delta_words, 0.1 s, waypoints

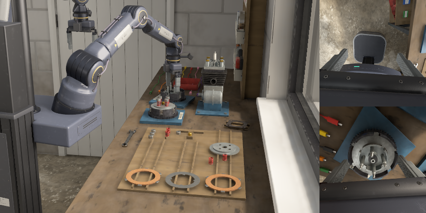R 65 588 2103, 0 100 0, 34 0 -94, 110. L -347 377 1996, 0 100 0, 94 0 -33, 110. Base. Camera 668, 0 31 95, 100 0 0

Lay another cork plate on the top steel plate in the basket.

R left 2 up 25 near 2 tipaway 0 L right 0 tipaway 0 B500500500
